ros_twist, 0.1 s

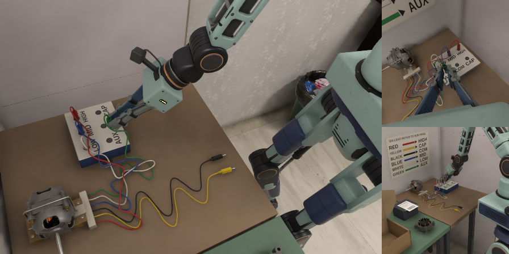R 642 -96 123, 67 -10 -74, -14 -99 0, 12. Base. Camera 641 377 705, -22 -57 -79, -96 25 10

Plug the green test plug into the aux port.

twist: {linear: {x: 0.027, y: 0.011, z: -0.093}, angular: {x: 0.01, y: -0.06, z: -0.02}}
gripper: {position: 0.000}
cmd_vel: {linear: {x: 0.000, y: 0.000}, angular: {z: 0.00}}
